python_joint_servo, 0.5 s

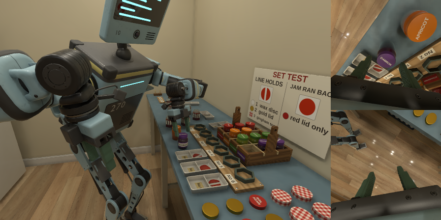R joints 140 83 -93 114 -72 97 130, 406 -407 225, 2 19 -98, 99 -10 0, 55. L joints 101 32 -80 131 64 -97 -104, 395 80 86, 24 -8 -97, 34 94 1, 68. Torso joints 376. Base. Camera 706 -630 460, -47 82 -32, 87 49 -1
right.servo_j([2.435, 1.454, -1.631, 1.995, -1.257, 1.696, 2.263])
right.gripper.move(0.055)
left.servo_j([1.761, 0.551, -1.394, 2.294, 1.115, -1.699, -1.823])
left.gripper.move(0.068)
torso.move(0.376)
base.move(0.000, 0.000, 0.000)

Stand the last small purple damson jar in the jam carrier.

left.servo_j([1.723, 0.558, -1.426, 2.280, 1.061, -1.663, -1.835])
